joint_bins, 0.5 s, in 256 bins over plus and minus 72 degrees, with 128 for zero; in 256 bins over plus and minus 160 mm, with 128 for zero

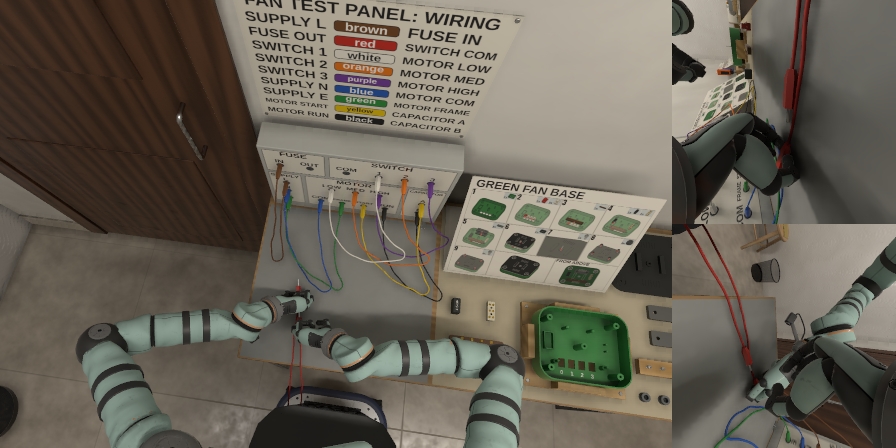R joints 61 33 -74 125 41 -66 12, 372 72 84, 63 13 -76, -20 98 0, 10, tips 14 23 91, 14 56 92, 6 37 62. L joints 50 60 -76 118 19 -37 15, 452 123 1, 64 5 -77, -9 100 0, 1, tips 15 -29 89, 16 -48 90, 5 -36 59. Torso joints 242. Base. Camera 223 -11 1146, 35 5 -93, 14 -99 0

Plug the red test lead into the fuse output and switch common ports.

128 127 128 127 128 128 128 33 128 128 128 128 128 128 128 128 128 130 130 128 130 130 127 128 0 128 128 128 128 129 128 128 128 125 128 128 128 128
